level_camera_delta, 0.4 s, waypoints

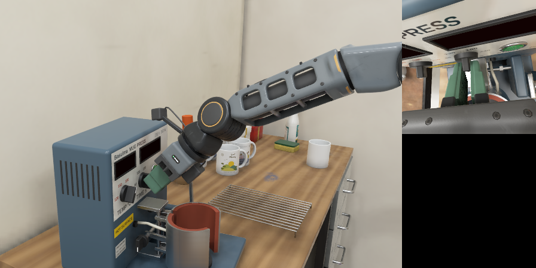R -82 284 671, -67 73 13, 31 12 94, 9. Camera 475, 1 26 97, 100 -3 0

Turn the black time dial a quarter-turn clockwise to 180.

R501502501467499511491
